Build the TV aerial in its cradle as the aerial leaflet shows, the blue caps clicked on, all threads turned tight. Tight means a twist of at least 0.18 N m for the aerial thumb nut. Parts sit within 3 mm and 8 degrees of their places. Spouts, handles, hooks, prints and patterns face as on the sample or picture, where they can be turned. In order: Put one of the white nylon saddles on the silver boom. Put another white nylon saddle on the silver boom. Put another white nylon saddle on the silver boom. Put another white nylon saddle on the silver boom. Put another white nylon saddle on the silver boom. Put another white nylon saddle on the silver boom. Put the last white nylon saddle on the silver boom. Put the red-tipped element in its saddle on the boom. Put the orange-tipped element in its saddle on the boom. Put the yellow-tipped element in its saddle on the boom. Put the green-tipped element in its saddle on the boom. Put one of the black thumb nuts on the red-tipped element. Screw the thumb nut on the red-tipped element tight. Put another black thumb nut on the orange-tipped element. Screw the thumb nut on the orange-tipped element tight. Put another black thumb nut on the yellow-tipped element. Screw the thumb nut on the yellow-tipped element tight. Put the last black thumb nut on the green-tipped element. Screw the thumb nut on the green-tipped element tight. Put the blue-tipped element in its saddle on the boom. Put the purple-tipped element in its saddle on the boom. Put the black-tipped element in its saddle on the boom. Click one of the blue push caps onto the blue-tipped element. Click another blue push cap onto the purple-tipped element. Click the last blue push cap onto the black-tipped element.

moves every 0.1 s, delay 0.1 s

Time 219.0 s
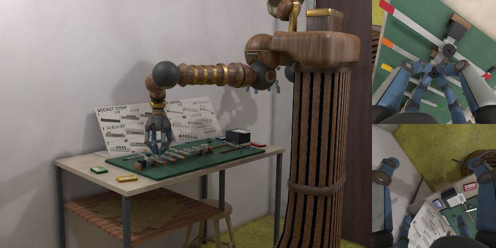C510 R626566939500600500446500416196t500390679i609500679m500609679r391500679e709480877 L465623746500600500411500454020t500520678i520500677m499480677r480500677e481524646

L501498499500547501500i485502491m501516491e499495503
L501499499500547500500
L501498499500547500500e499496503
L500498499501547500500
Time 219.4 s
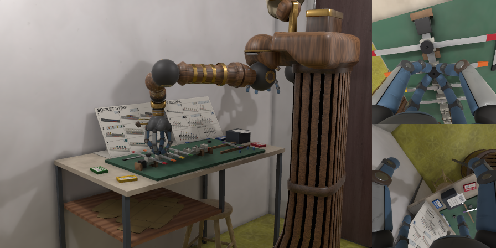C510 R626566939500600500446500416196t500390679i609500679m500609679r391500679e709480877 L465624746500600500403500525020t500520678i520500677m500480677r480500677e481523647

L501498498501547500500t500491494i487502493m501513493r512500493e500495501
L501498498500547500500t500496498i495501498m500505498r505500498
L500498499500547500500t500501500i501500500m500499500r499500500
L500498500500534500500t500501500i501500500m500499500e499497502
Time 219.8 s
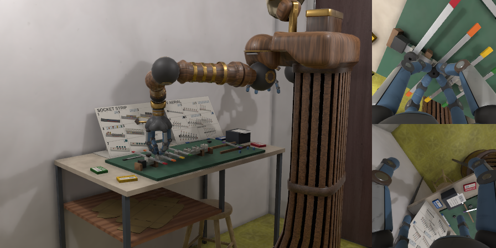C510 R626566939500600500446500416196t500390679i609500679m500609679r391500679e709480877 L465624745500600500451500587022t500521678i521500678m500479678r480501678e481521647

L501498499500515500500t500502500i501500500m500498500r498500500
Li502500499m500498499r498500499
Lt500504500i504500499m500497499r496500500
Lt500503500r497500500
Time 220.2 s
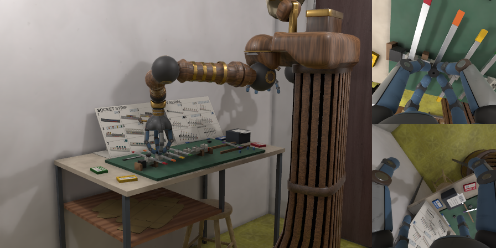C510 R626566939500600500446500416196t500390679i609500679m500609679r391500679e709480877 L465623746500600500472500596027t500523678i523499677m499477677r477501677e481520648

L500499499500490500500t500503500
L500499499500471500500t500503500i502500501m501498501r498500500
L500499499501458500500t500502501i502500502m501497502r497499501e500503499
L500499498500453500500t500502501
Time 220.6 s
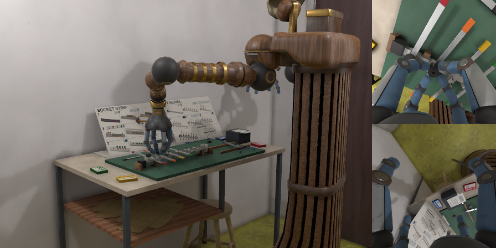C510 R626566939500600500446500416196t500390679i609500679m500609679r391500679e709480877 L465623746500600500446500584034t500527678i527499677m500474677r474501677e481521647

L501499498500453500500m500498501e499503502
L501500499500453500500r499500501
L500499499500452500500e499503502
L500500499500452500500i500501500
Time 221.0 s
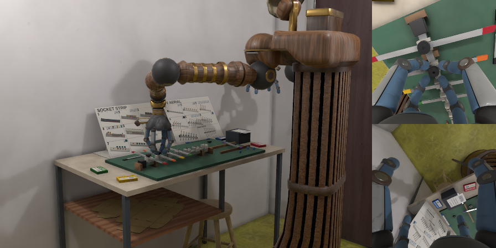C510 R626566939500600500446500416196t500390679i609500679m500609679r391500679e709479877 L465623746500600500406500535037t500528679i528499679m500472679r472500678e481522647

L501499499500453500500e500504500
L501500499500453500500
L500499499500453500500e499503502
L500499499500453500500
